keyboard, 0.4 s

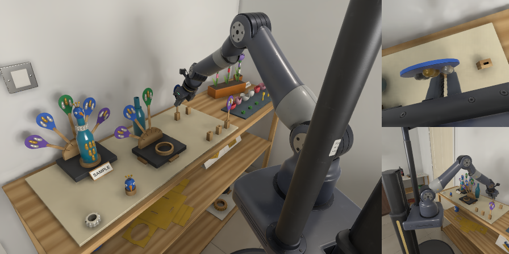R -52 524 1065, -42 83 36, 65 0 76, 9. Base. Camera 625, 1 52 85, 100 -2 0

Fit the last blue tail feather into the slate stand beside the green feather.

> a1 r48 s1 x9
